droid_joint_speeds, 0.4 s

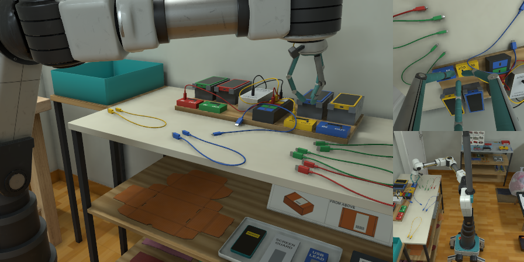R joints 106 63 -98 93 86 -79 -15, 686 -444 126, 25 -2 -97, 67 72 16, 21, tips 0 -17 199, 14 8 199, -15 8 199. Torso joints 273. Base. Camera -305 -700 403, 78 51 -36, 55 -84 0

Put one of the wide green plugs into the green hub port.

[-0.11, -0.06, -0.10, -0.49, 0.25, -0.20, 0.19, 0.86, 0.000, 0.000, 0.000, 0.000, 0.000, 0.000, 0.000, 0.000, 0.000, 0.002, 0.000, 0.000, 0.000]
